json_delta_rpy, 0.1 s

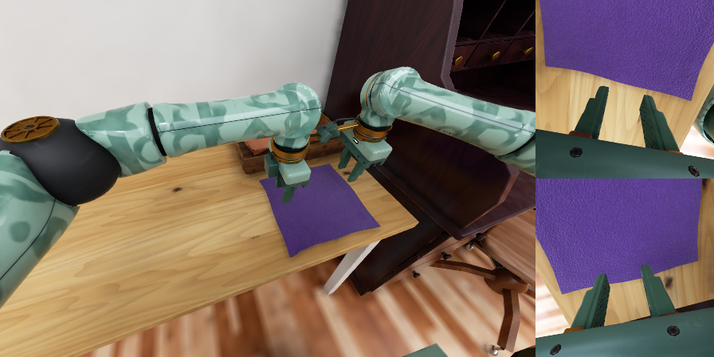R 509 -315 890, 9 1 -100, 99 6 9, 37. L 489 -132 886, 8 0 -100, -100 -5 -8, 37. Base. Head -14 46. Camera 206 -20 1238, 68 -17 -72, -25 -97 0

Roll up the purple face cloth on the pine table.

{"right": {"position": {"x": -17.3, "y": -2.9, "z": -6.6}, "rotation": {"roll": 0.1, "pitch": 0.9, "yaw": 0.0}}, "left": {"position": {"x": -17.2, "y": -5.8, "z": -6.5}, "rotation": {"roll": 0.1, "pitch": 0.8, "yaw": 0.0}}}
